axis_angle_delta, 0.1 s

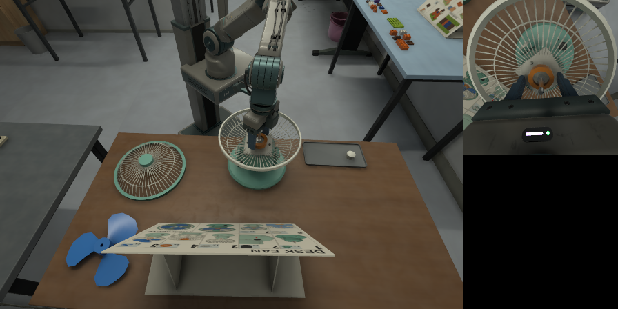R 582 -285 910, 0 -1 -100, -16 99 -1, 65. Base. Camera 874 -643 1430, -46 39 -79, 68 74 -3

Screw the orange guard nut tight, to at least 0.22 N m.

position: 0.1 0.0 0.0; rotation: 0.00 0.00 1.00 27.0
base: 0.0 0.0 0.0
